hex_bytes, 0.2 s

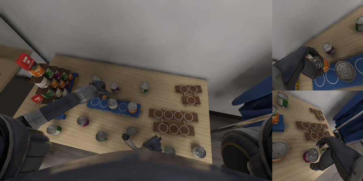R 75 723 37, 0 100 0, 82 0 57, 69, tips 15 5 125, 24 89 126, 6 88 125, -10 40 66, -22 39 60. L -216 698 342, 0 100 0, -4 0 -100, 49, tips 15 -15 124, 24 -79 125, 6 -79 125, -10 -42 56, -22 -41 52. Base. Head 0 63. Camera 812, 0 89 45, 100 0 0

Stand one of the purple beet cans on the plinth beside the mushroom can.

8027FC7FF80080080047D8008008008008008008008008008008008008008008006438E183D800800800A328008008008008008008008008008008008007FA7F07F1800800800800800
